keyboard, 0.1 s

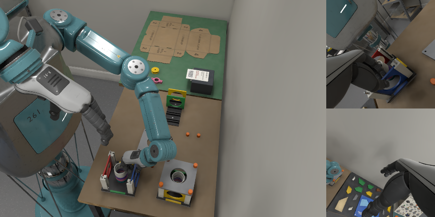R -146 405 298, 0 100 0, 92 0 -38, 96, tips 15 -12 123, 21 106 124, 4 106 125. L -81 896 458, -2 100 -5, 96 1 -28, 11, tips 15 -34 125, 21 -61 126, 4 -59 126. Base. Camera 997, 2 76 65, 100 -3 0

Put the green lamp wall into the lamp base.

L> d1 r14 w2 q1 z15 thumb 0 3 0 index 0 -3 0 middle 0 -3 0
